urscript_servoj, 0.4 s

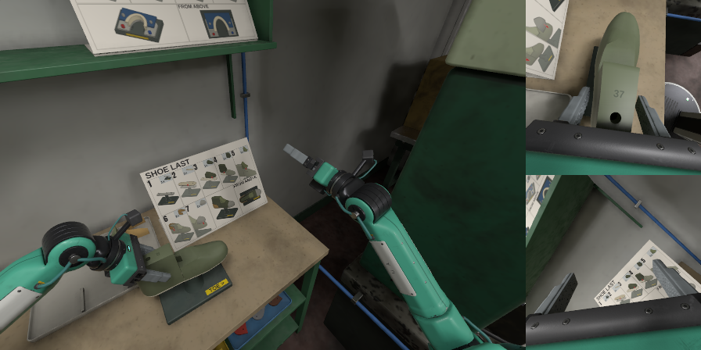R joints 12 31 -3 130 -146 38 48, 607 -243 381, 91 40 7, 34 -67 -66, 110. L joints 37 49 -43 122 -108 75 -16, 506 155 177, 18 -52 -83, -94 -34 1, 67. Torso joints 723. Base. Head -14 37. Camera 138 -21 708, 77 -20 -61, -25 -97 0
servoj([0.2046, 0.5333, -0.0554, 2.2629, -2.5401, 0.6710, 0.8361]) # right
rq_move(0) # right
servoj([0.6397, 0.8581, -0.7562, 2.1250, -1.8846, 1.3013, -0.2718]) # left
rq_move(100) # left
set_torso([0.723])
set_base([0.000, 0.000, 0.0000])
set_head([-0.2494, 0.6514])

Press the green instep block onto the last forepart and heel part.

servoj([0.6759, 0.8730, -0.7327, 2.1476, -1.8398, 1.3377, -0.2511]) # left
set_base([0.000, 0.000, -0.0001])
